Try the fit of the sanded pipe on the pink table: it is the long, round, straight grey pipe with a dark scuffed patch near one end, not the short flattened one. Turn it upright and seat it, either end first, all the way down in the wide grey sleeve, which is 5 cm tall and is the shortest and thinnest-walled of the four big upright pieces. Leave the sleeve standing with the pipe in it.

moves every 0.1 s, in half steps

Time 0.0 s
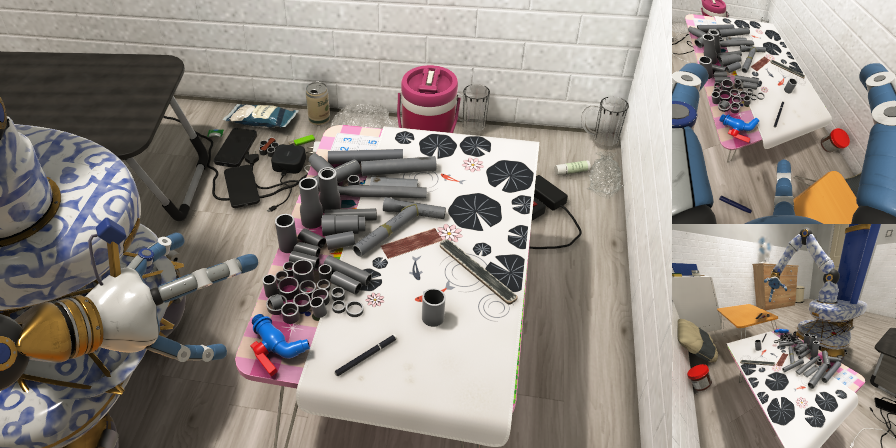C545 R451665393571537560560513421142t500418647i571541647m429541647e375582399

hold
R504502510499500501500t500506500i495497500m505497500
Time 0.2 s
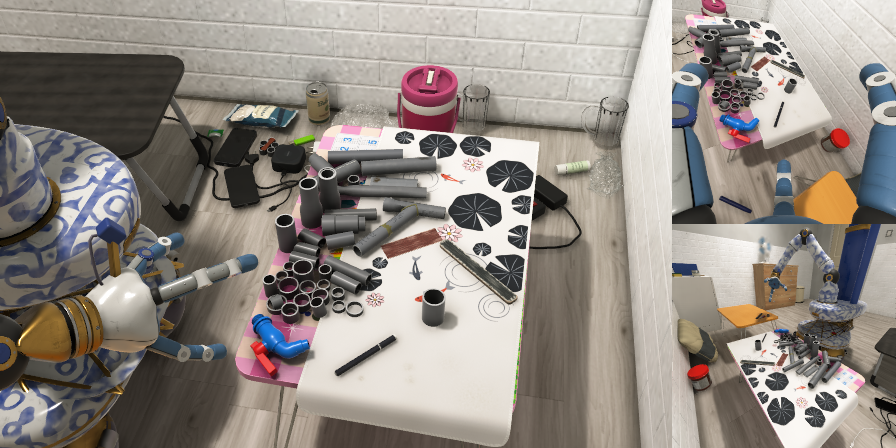C545 R451665393571538560560513421142t500418647i571541647m429541647e375582399

R512504522496500502500t500512500i490494500m510494500
R519506538494502503500i490494500m510494500
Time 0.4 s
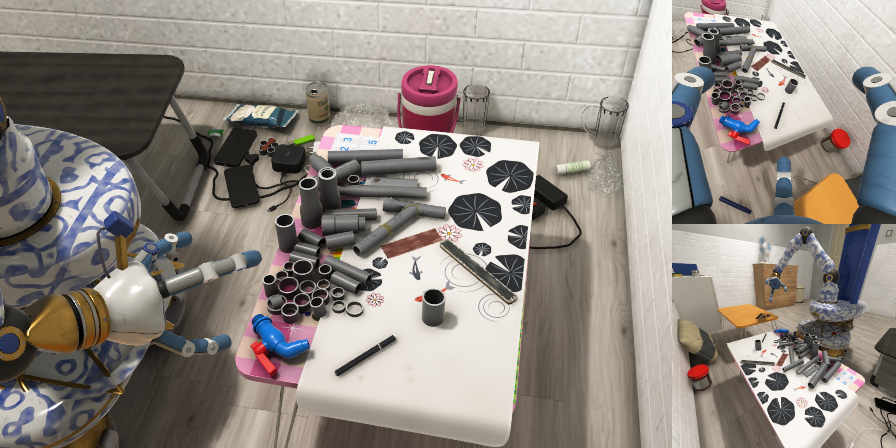C545 R453666396571539559560511421131t500427647i564537647m436537647e376581400

R524508550493502504500t500509499i491495499m509495499
R530510564490502504500t500506500i491495500m509495500
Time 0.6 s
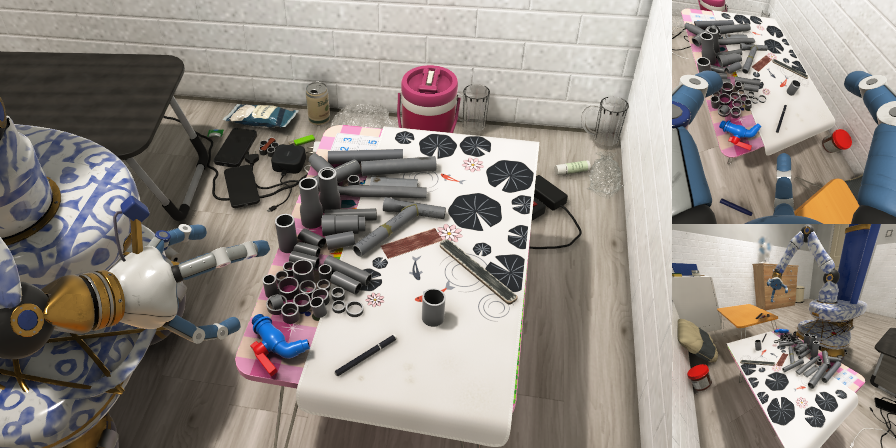C545 R456667402570542557559510420119t500432647i558534647m442534647e377579403

R537512577487504505500t500505500i490495500m510495500
R543514588486504506500t500506500i490494500m510494500
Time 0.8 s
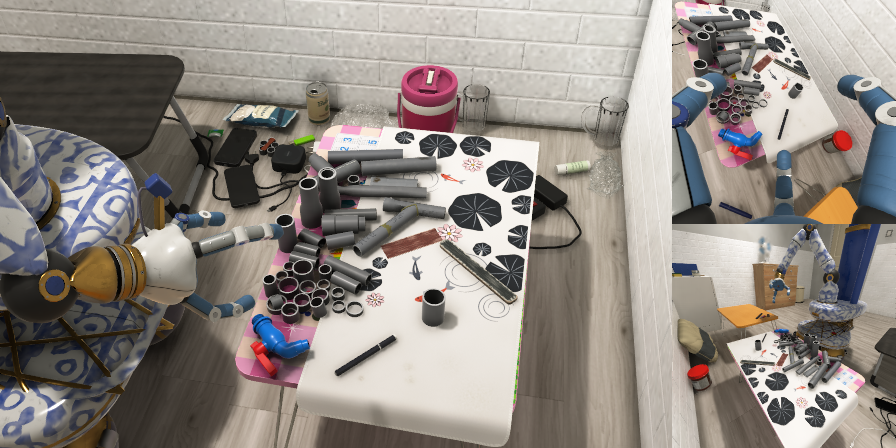C545 R460669411571546554557507418109t500435647i553531647m447531647e379576407

R545516592487504507500t500507500i490494500m510494500
R546516594487504507500t500508500i490494500m510494500
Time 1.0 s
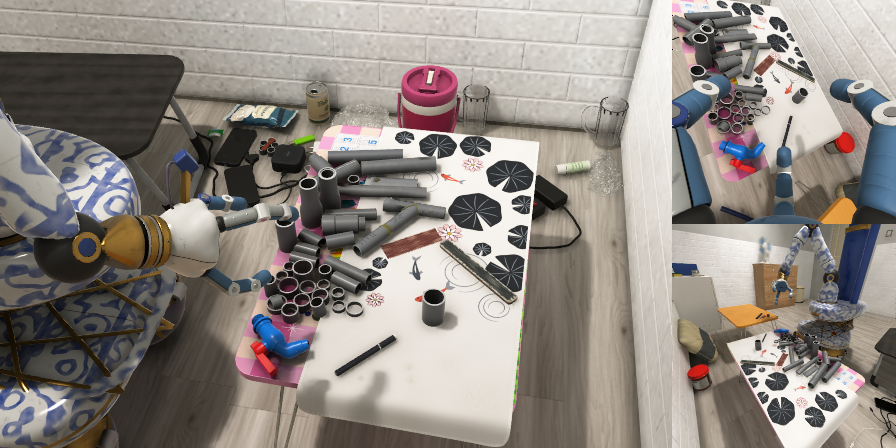C545 R465671421570550551556505417097t500439647i547527647m453527647e381574412

R545516592486504506500t500508500i491495500m509495500
R546516594485504507500t500508500i496498500m504498500
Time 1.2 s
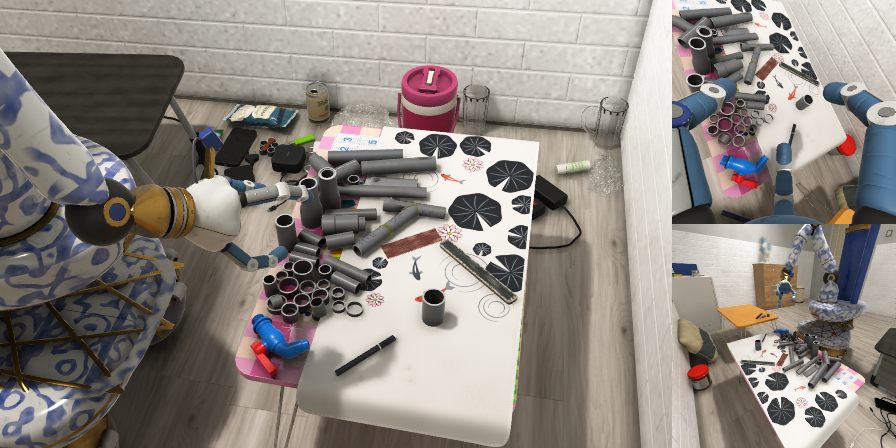C545 R471673431570554547555502416085t500444647i542524647m458524647e384572416

R546516594485506507500t500508500i496498500m504498500
R546516594486506506500t500508500
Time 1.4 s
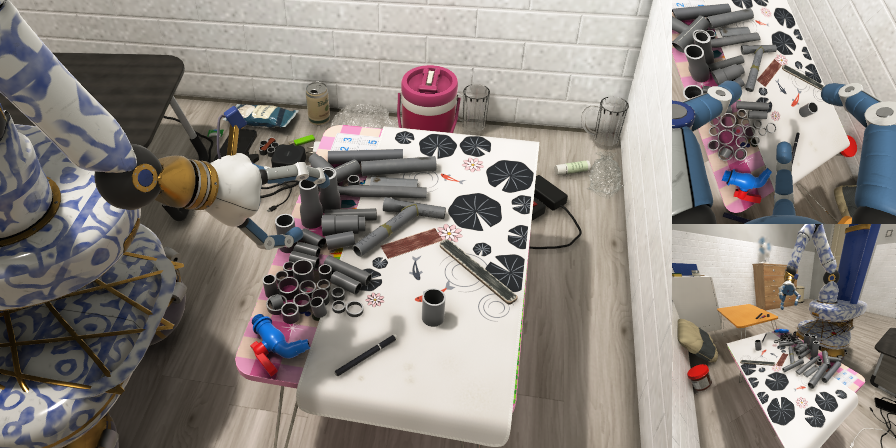C545 R476675441569559542553499415080t500449647i540524647m460524647e387571421

R546516594486504506500t500501500i494497499m506497499
R546516594486504506500t500509499i484490497m516490497
